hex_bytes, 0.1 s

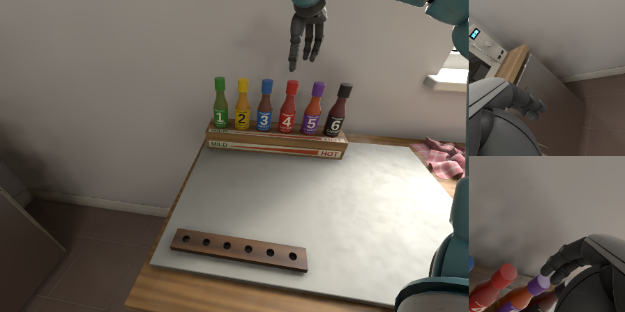R 159 128 522, 3 100 5, 63 -6 77, 70, tips 15 5 125, 24 89 125, 6 89 125. L -486 124 -90, 0 100 0, 58 0 -81, 96, tips 15 12 123, 21 -106 124, 4 -106 125. Base. Head -36 39. Camera 447, 0 63 78, 100 0 0

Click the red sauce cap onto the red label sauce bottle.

7947517BE800800800463800800800800800800800800800800800800800800800000800800800800800800800800800800800800800800
